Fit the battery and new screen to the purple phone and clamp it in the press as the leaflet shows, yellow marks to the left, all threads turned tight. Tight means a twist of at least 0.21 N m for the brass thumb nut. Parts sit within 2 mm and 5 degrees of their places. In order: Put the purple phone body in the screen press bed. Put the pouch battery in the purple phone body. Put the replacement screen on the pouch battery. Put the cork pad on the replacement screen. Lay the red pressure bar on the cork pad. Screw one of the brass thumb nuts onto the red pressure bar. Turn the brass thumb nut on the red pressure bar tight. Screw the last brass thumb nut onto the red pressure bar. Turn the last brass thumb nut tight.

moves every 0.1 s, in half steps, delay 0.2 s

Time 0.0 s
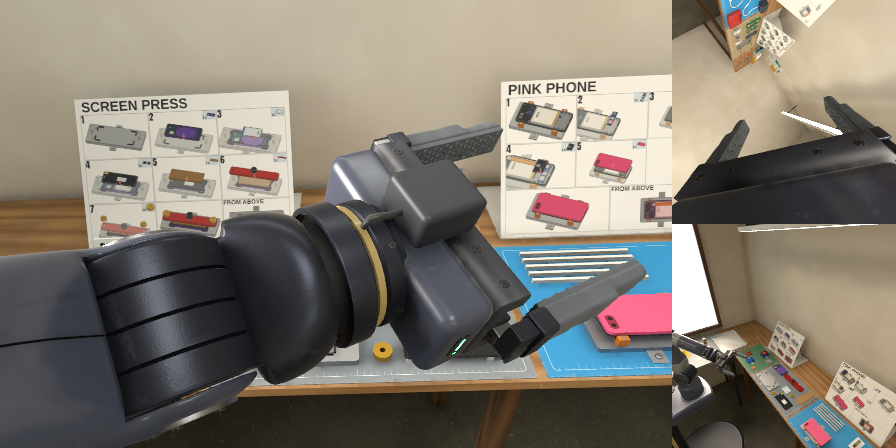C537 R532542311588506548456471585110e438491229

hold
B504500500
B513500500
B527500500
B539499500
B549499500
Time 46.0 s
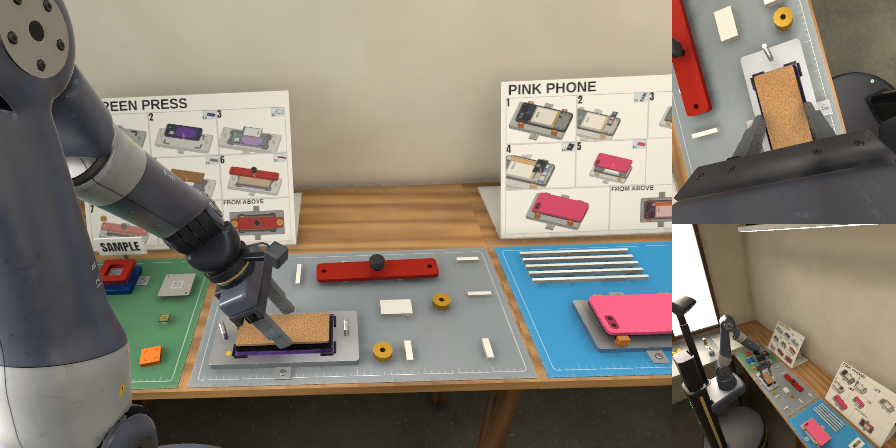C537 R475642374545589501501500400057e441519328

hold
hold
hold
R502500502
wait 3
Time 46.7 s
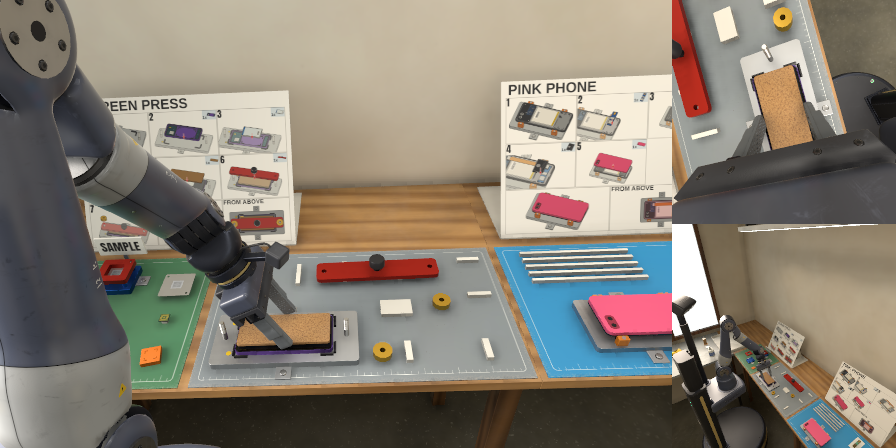C537 R475642374545589500500500400057e442519328

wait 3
R500500498500500500508
R500502498
R500504500
R500506500
R500504500
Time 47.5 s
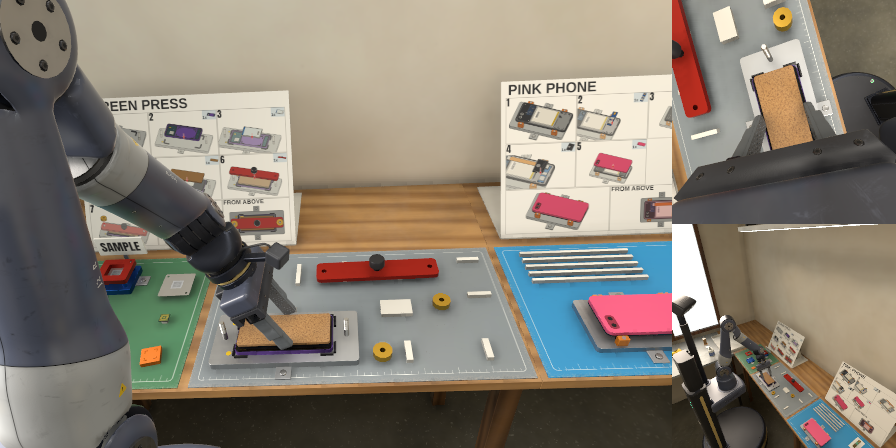C537 R475642374545589500500500400057e442519328

hold
hold
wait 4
R502496500
R504496499500500502500
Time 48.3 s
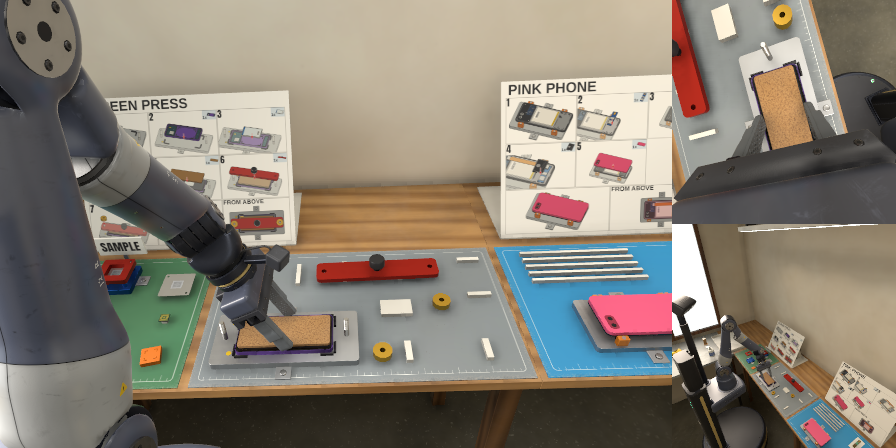C537 R475643374545589500500500400057e442519329

hold
R502502500500500502500
R502504500
R502504498
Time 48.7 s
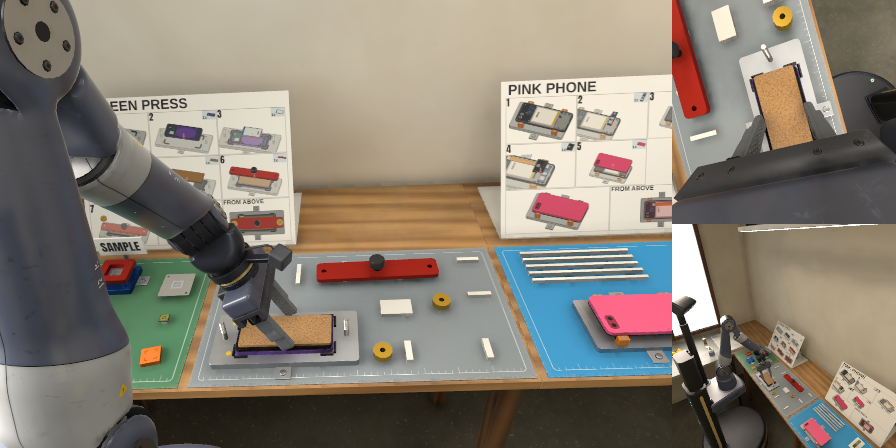C537 R476643374544590500500500400057e442519328

R500502498
hold
hold
hold
hold
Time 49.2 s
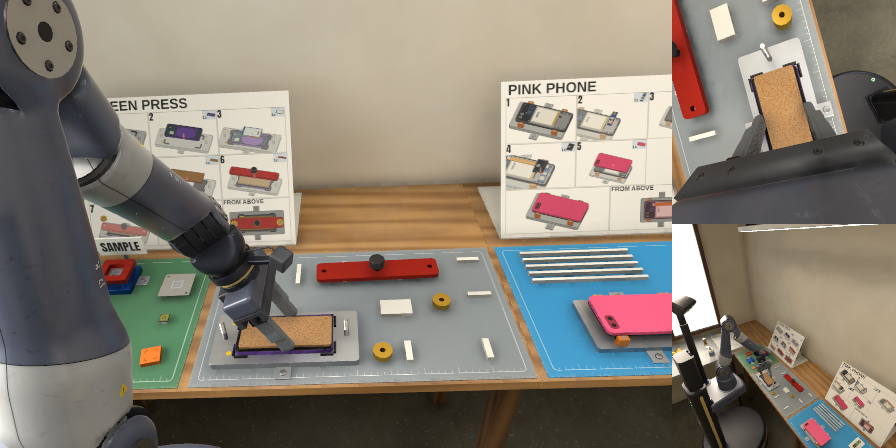C537 R476644373544590501500501400057e442519329

hold
R500498500
hold
R500498500
R498498500
R498500500
R498502500
R500502500
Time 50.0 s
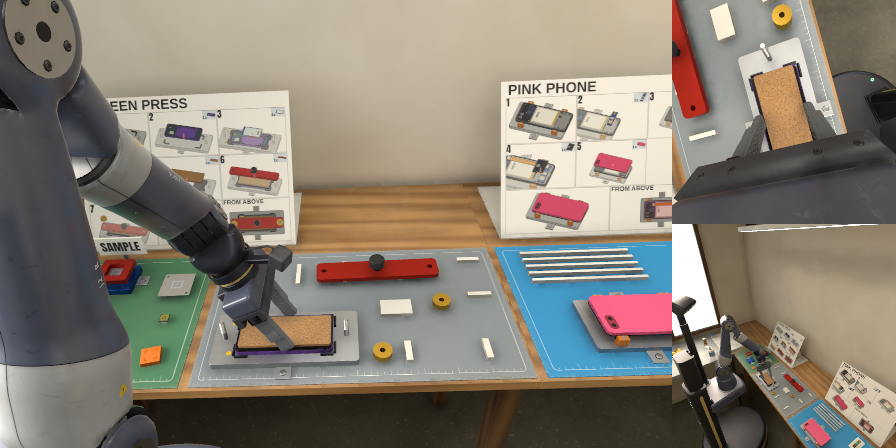C537 R476643374544590500500500400057e442519329

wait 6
R500498500
R502496500
R504498499
hold
R500504500
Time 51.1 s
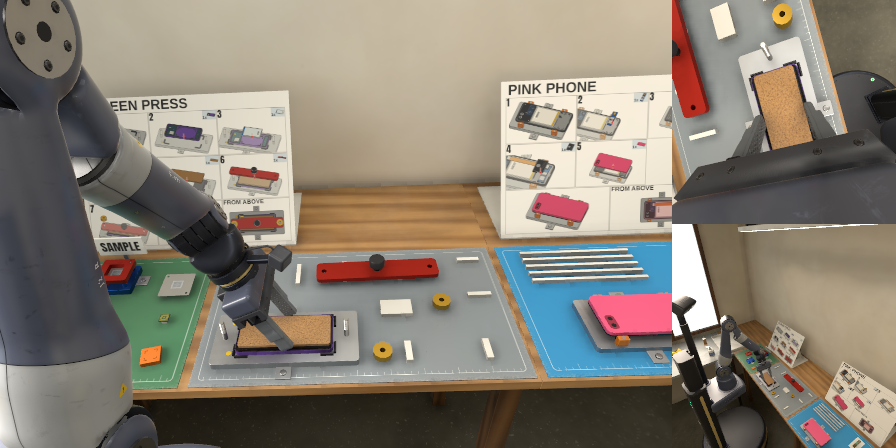C537 R476643374544590500500500400057e442519329

hold
hold
hold
hold
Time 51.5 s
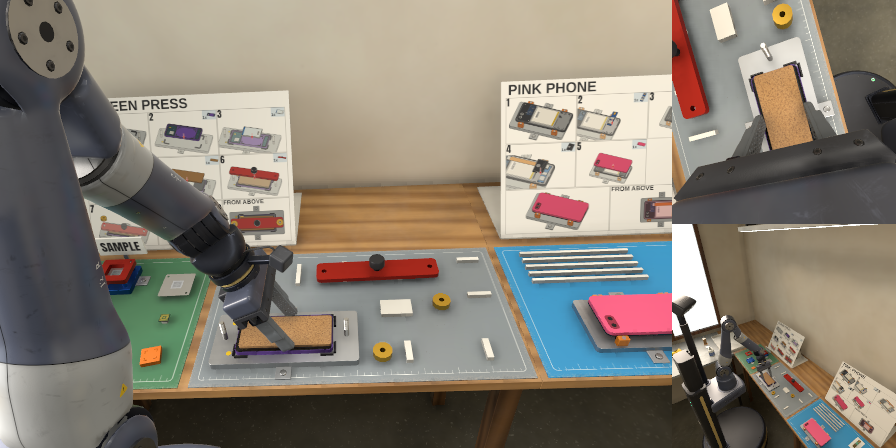C537 R476644374544590500500500400057e442519329

hold
hold
R500500498500500500510
R500500498500500500509
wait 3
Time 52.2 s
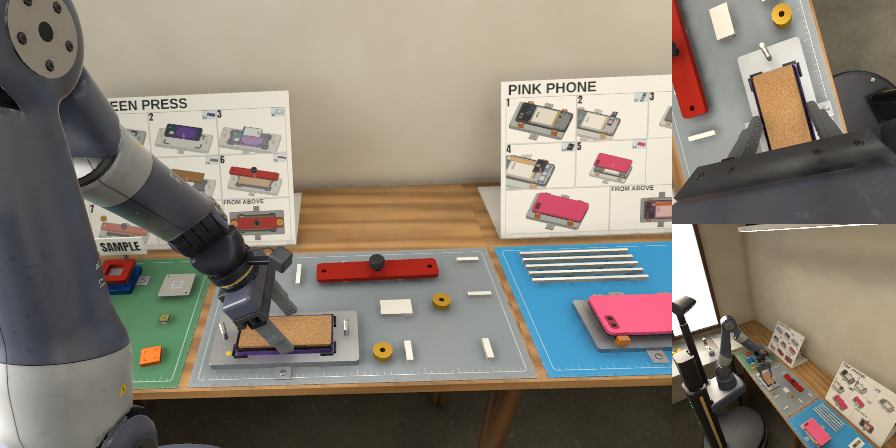C537 R476644374544590500500500400066e442519329

hold
R502498502
R502498502500502498495
hold
R500500500500500500495
R500500500500500500495
R500500500500500500495
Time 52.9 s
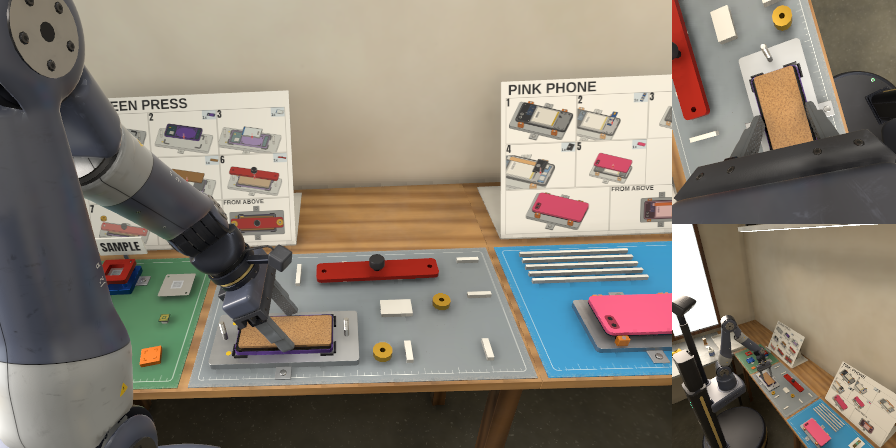C537 R476643374544590500499500400059e442519329

hold
R500500500500500500495
R500500500500500500495
R500500498500500500504
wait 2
R500498500500500500508
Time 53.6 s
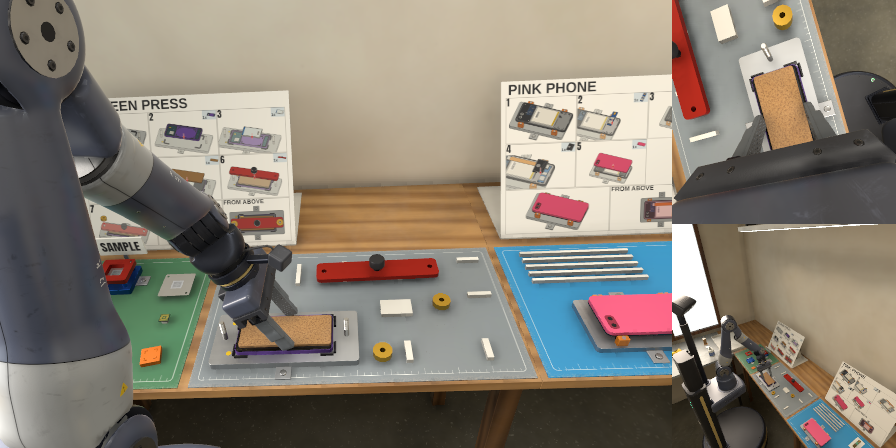C537 R476644374544590500499500400057e442519329

R500496500
hold
R500498498500498500500
R500500498
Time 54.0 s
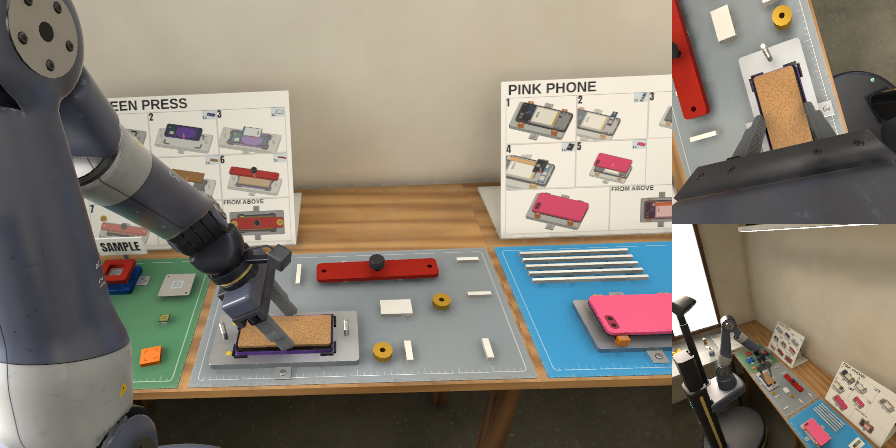C537 R476643374544590500499500400057e442519329

R500502498
hold
hold
hold
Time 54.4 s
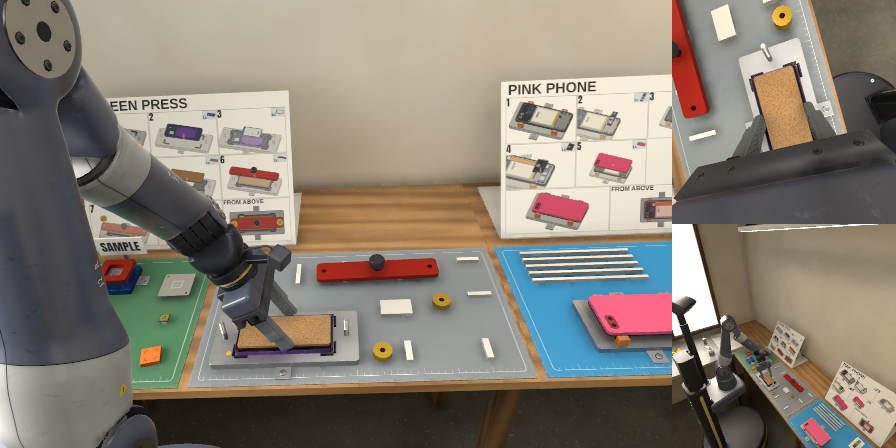C537 R476643374544590500500500400057e442519329

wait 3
R500498500
R500496500
hold
R502500500502502500500
R504502499
R502504500
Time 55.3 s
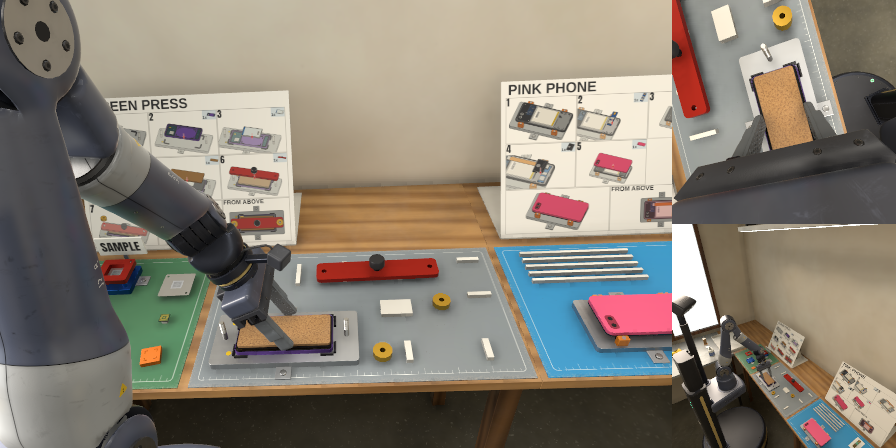C537 R476643374544590500500500400057e442519329

hold
hold
hold
hold
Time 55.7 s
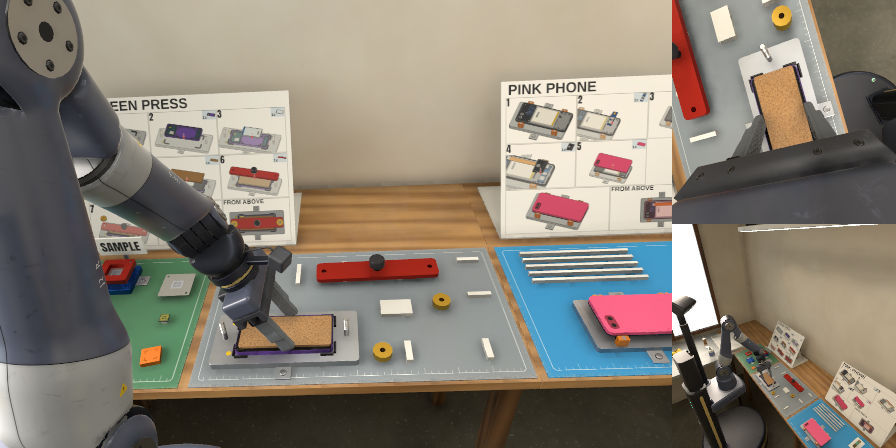C537 R476644374545590501500501400057e442519329

hold
hold
R500500500500500500510
R500500500500500500509
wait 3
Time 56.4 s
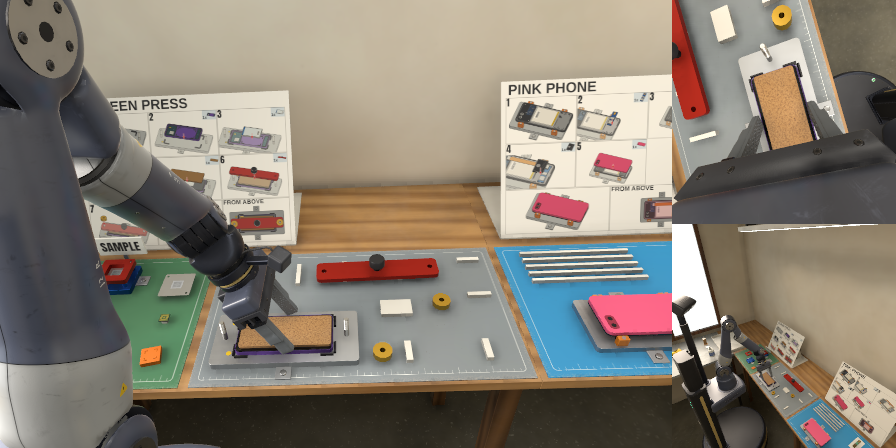C537 R476644374545589501500501400066e442519329

hold
R502476502
R509452509500500502492
R524446529
R542452550498498500500
R554472565498498500500
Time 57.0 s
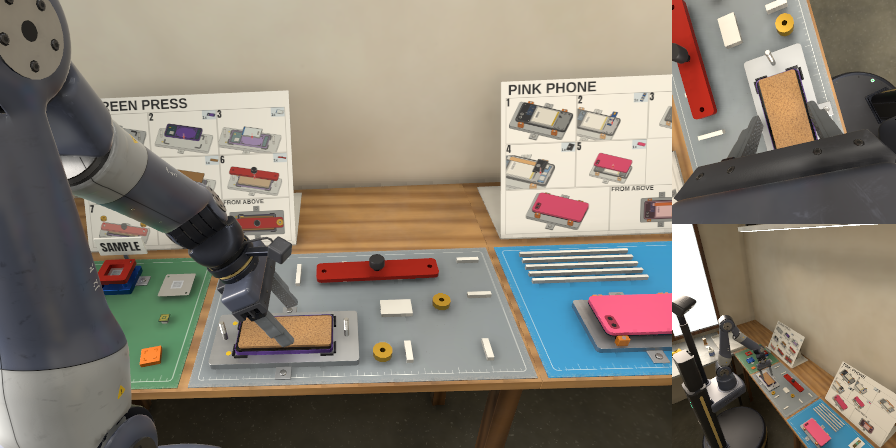C537 R477639374544590501500501400063e442518325

R559490572
R562500576500498500500
R562500576
R561500574
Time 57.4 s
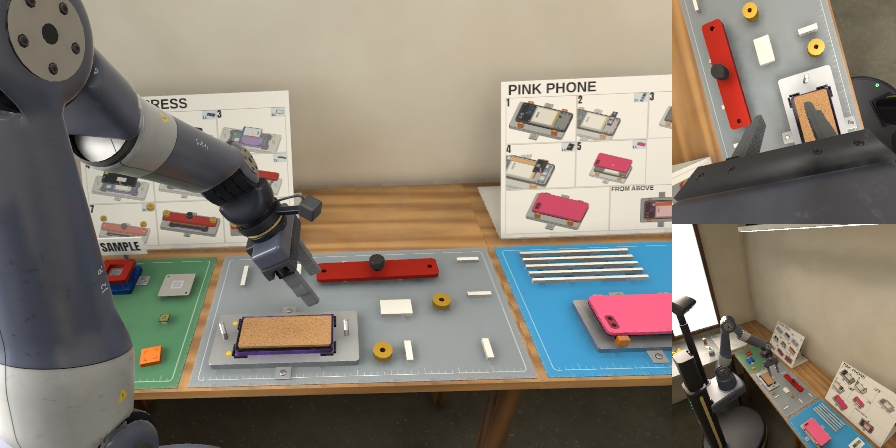C537 R486632385543590500500500400058e445520329

R561504572500498500500
R555512561
R547520544
R532524524
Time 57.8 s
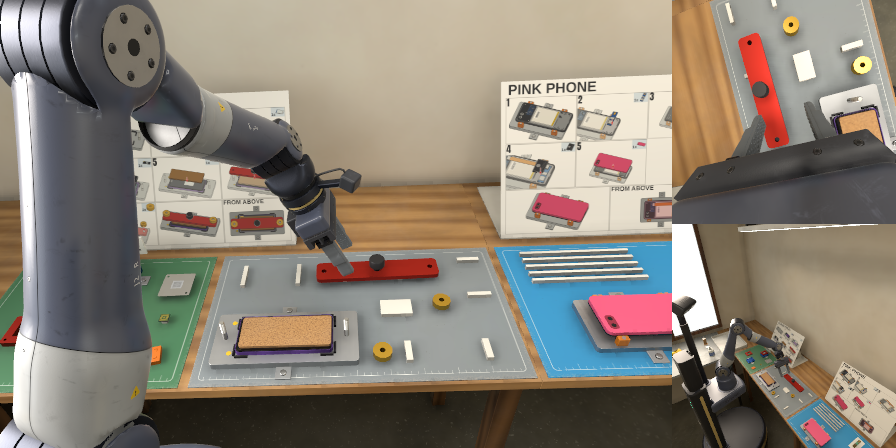C537 R501632404543590500502500400058e453526342

R518522510
R507512503
hold
R500498498
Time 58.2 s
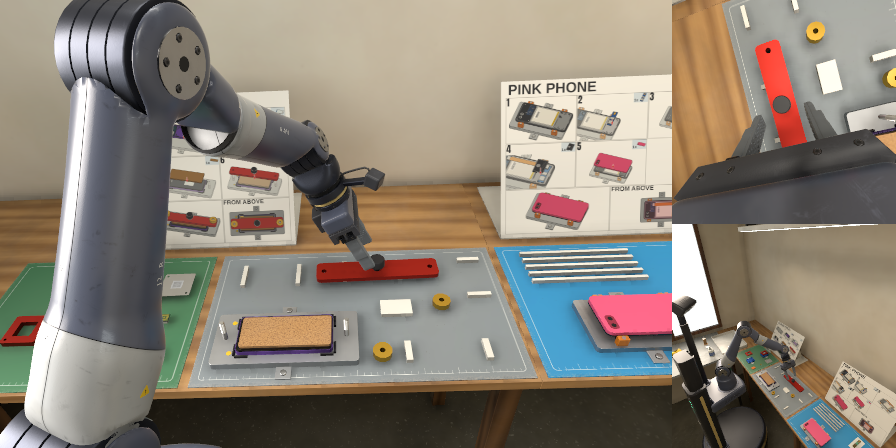C537 R508637410543590500502500400058e458531349

hold
hold
hold
hold
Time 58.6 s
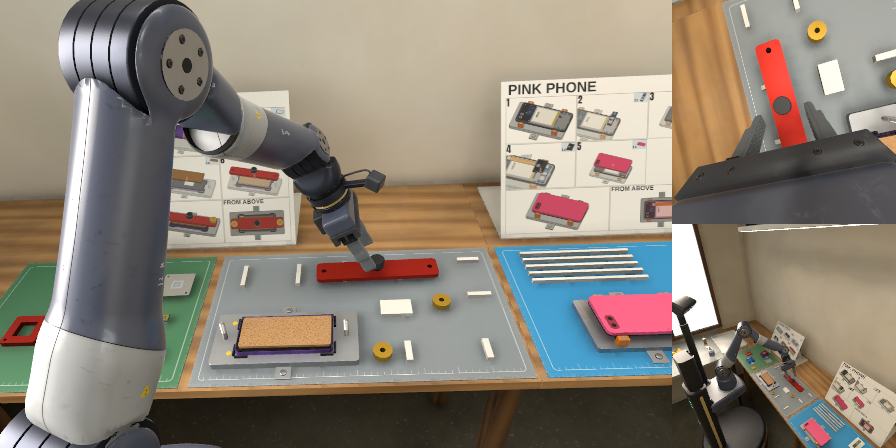C537 R508638410543590501502500400058e458531350

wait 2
R510512501
R518526501
R518532499500500502500
R514528498
R512522500
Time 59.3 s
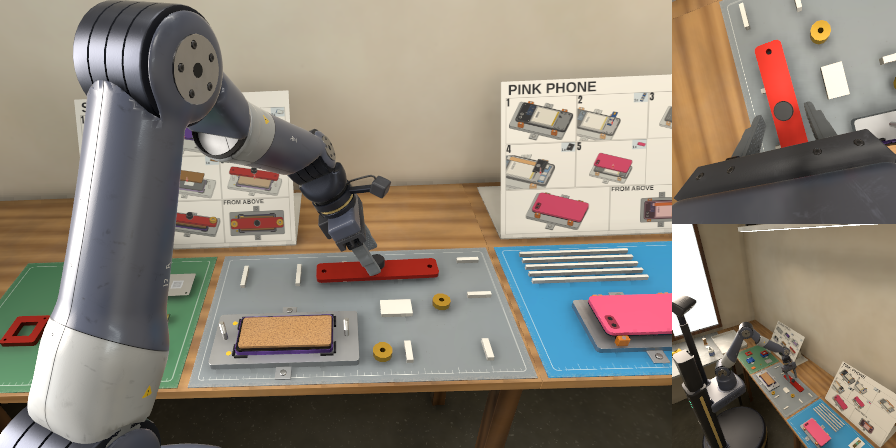C537 R511642411543590501502500400058e459533351

R510518499
R506510499
hold
hold
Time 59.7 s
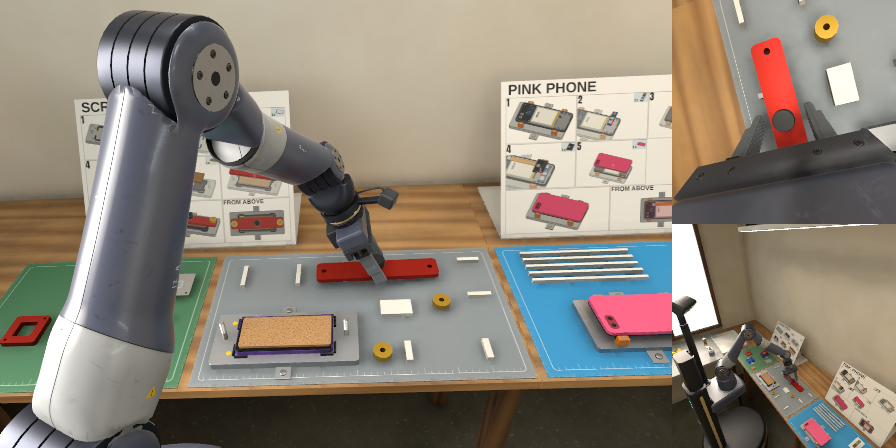C537 R513646411542591501502500400058e462535354

R498498498500500500460
R498498498500500500460
R500498498500500500460
hold
hold
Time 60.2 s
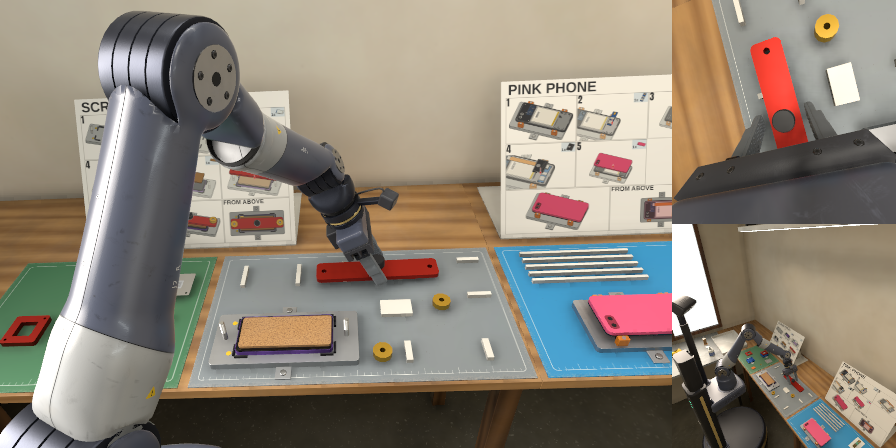C537 R513646411542591501502500400058e462536354

R500500500500500500460
R500500500500500500490
R500500500500500500490
R500500500500500500490
